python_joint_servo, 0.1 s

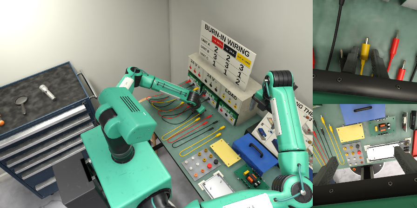R joints 96 21 -69 78 -89 114 -121, 644 -95 1216, 0 0 -100, 0 -100 0, 110. L joints 70 50 -94 93 54 -57 59, 668 312 815, 40 3 -92, 6 -100 0, 26. Torso joints 666. Base. Camera 1 -417 2004, 29 60 -75, 86 -50 -7
right.servo_j([1.683, 0.364, -1.204, 1.369, -1.548, 1.989, -2.113])
right.gripper.move(0.110)
left.servo_j([1.222, 0.874, -1.648, 1.631, 0.939, -1.003, 1.036])
left.gripper.move(0.026)
torso.move(0.666)
base.move(0.000, 0.000, 0.000)

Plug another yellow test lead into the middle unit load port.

left.servo_j([1.222, 0.874, -1.647, 1.628, 0.942, -1.002, 1.034])
left.gripper.move(0.009)
